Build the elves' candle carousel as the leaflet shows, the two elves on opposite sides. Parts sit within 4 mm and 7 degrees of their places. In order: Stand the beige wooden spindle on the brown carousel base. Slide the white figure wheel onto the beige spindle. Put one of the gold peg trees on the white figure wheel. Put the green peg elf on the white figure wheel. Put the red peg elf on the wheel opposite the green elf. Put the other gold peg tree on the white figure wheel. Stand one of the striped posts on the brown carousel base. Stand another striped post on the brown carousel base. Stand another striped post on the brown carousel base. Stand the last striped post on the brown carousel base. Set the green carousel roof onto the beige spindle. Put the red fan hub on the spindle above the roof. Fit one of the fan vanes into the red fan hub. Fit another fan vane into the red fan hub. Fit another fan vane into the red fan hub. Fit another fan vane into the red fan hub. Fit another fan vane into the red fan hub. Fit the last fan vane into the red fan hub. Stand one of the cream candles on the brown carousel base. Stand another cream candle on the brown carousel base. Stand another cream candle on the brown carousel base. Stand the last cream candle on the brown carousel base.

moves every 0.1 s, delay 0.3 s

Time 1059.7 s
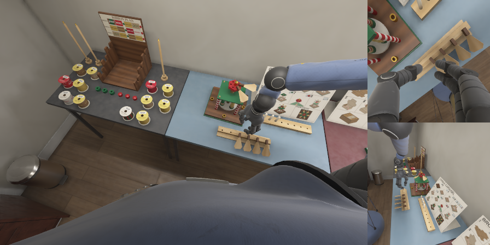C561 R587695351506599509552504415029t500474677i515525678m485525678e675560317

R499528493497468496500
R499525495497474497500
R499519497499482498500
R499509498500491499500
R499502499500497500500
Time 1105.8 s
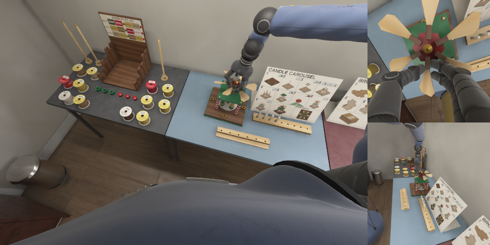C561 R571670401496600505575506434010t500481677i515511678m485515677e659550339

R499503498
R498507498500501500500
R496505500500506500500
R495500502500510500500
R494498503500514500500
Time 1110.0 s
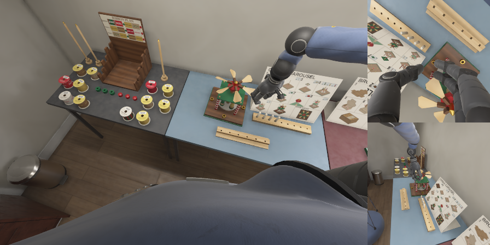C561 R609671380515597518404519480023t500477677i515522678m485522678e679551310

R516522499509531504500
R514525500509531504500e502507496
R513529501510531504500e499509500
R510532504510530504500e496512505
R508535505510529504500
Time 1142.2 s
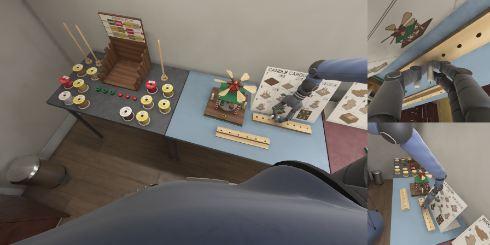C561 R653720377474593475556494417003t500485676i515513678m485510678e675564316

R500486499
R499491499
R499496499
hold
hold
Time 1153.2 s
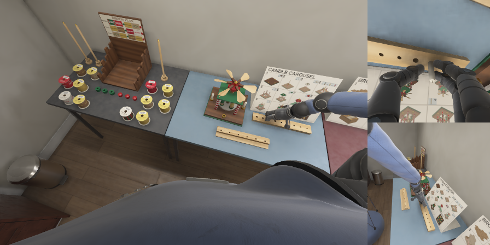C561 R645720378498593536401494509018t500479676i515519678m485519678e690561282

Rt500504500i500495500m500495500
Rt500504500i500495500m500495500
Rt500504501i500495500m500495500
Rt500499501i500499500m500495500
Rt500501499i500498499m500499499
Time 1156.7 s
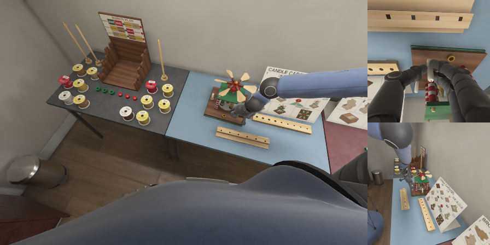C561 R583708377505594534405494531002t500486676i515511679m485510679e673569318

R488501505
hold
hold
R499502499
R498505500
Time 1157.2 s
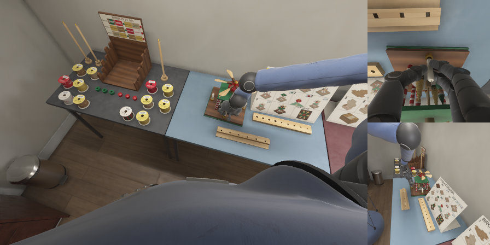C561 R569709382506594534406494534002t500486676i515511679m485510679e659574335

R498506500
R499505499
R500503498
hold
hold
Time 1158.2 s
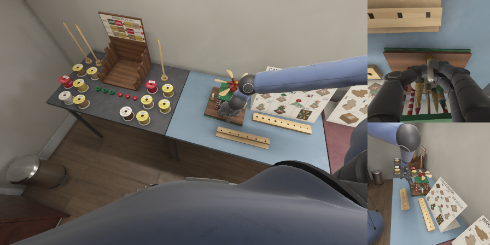C561 R569713383506594534406494534002t500486676i515511679m485510679e658576336

Rt500499499i500501499m500501499
Rt500494500i500507500m500508500
Rt500490501i500511500m500512500
Rt500491501i500512500m500512500
Rm500508500
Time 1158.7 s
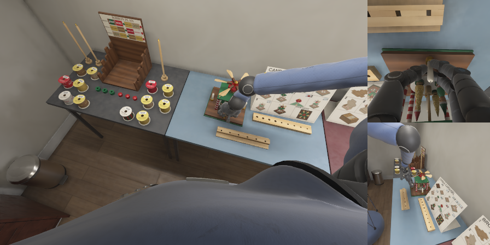C561 R570715383506594534406494534003t500485676i515511678m485510678e658577335

Ri500504500
Ri500501500m500501500
hold
hold
hold
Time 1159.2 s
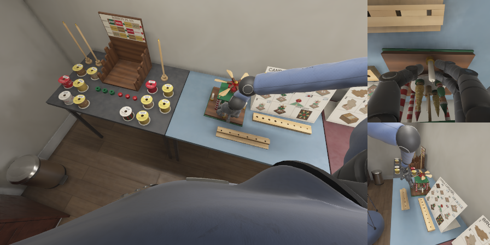C561 R570715383506594534406494534025t500476677i515523678m485523678e658577335

hold
R494494495
R490488491t500496500i500503500m500503500
R489481488499499499500t500488500i500512500m500512500e499492505
R492475485498497499500t500480500i500520500m500520500e501486503
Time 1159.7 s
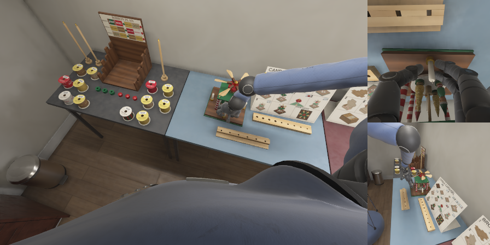C561 R569715383506594534406494534025t500476677i515523678m485523678e658577335

R501467481496495499500t500475500i500525500m500526500
R512461478494493499500t500473500i500527500m500528500
R522459480491490498500t500472500i500528500m500528500
R530459484489488498500t500474499i500528499m500528499
R534462488487487498500t500473499i500523500m500528499
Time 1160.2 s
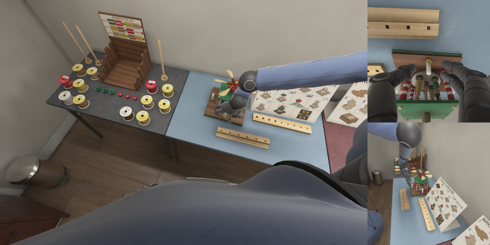C561 R568702375505595531404496529068t500454677i515544678m485545679e659572336

R536463492487487499500t500478500i500525499m500523499e525474468
R538463495488488500500t500484500m500514500e523475467
R540463497490490500500t500493500m500507500e523479465
R541463500492493500500t500496499
R541464502494496500500
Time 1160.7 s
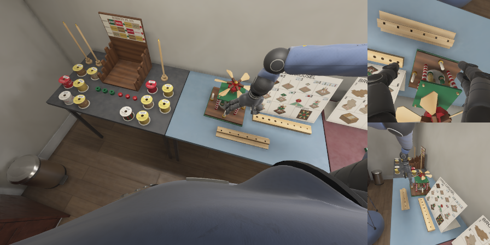C561 R584682368502599512400501507150t500413677i515585678m485586678e673558320

R540465505t500499500
R539466506498499500500
R531473505
R521480504499500499500
R510489502
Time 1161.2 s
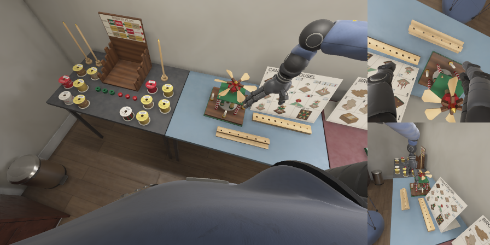C561 R606663369500600502400500497152t500407677i515591678m485590678e684549301

hold
hold
hold
hold
hold
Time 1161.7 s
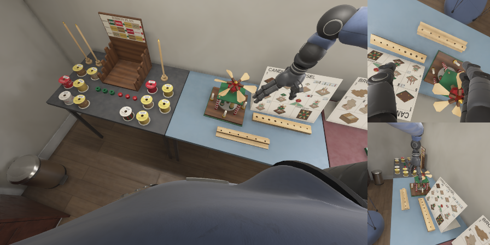C561 R615657370500600500400500497152t500408677i515591678m485590678e686548295

hold
hold
hold
hold
hold
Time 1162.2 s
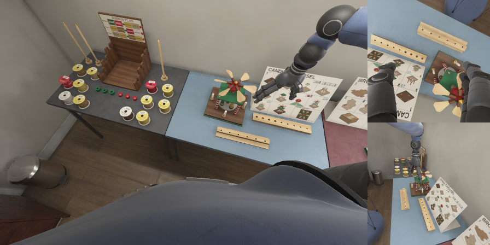C561 R615657370500600500400500497152t500408677i515591678m485590678e686548295

hold
hold
hold
hold
hold
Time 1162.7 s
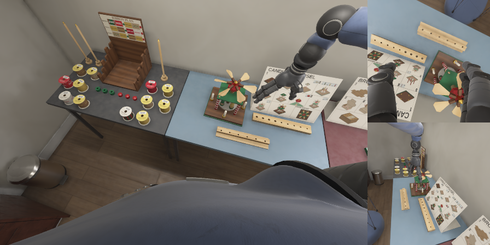C561 R615657370500600500400500497152t500408677i515591678m485590678e686548295

done
